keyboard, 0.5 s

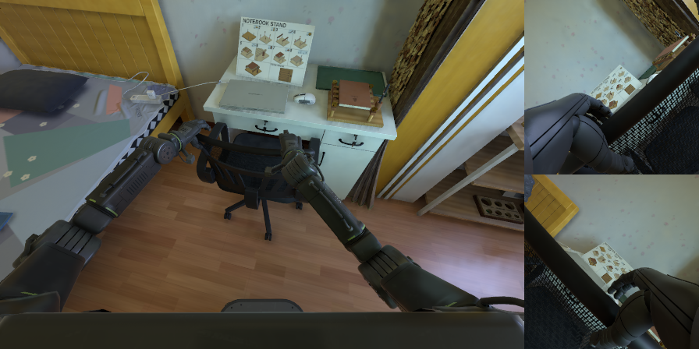R 74 526 483, -1 86 51, -7 -51 86, 57, tips 12 4 105, 20 74 106, 5 74 105, -8 34 56, -18 33 50. L -209 530 540, 20 86 47, -34 51 -79, 57, tips 13 -5 105, 18 -74 105, 4 -74 106, -11 -74 102, -23 -76 91. Base. Head 0 54. Camera 1454, 0 81 58, 100 0 0

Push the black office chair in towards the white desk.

R> a8 r41 s53 z19 thumb 0 -6 -1 index 0 5 0 middle 0 5 -1 L> a15 r41 s53 z18 thumb 0 5 0 index 0 -4 0 middle 0 -5 0 ring 0 -4 0 little 0 -4 -1
